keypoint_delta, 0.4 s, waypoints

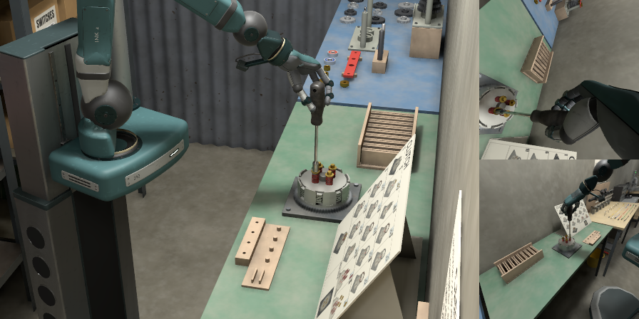R 162 767 1569, 37 83 -42, 74 1 67, 25, tips 14 25 124, 24 65 126, 6 65 125. Base. Camera 1041, -1 50 86, 100 2 0

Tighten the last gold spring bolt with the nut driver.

R497499514506460448503506502t500485500i500517500m500516501 B500500500
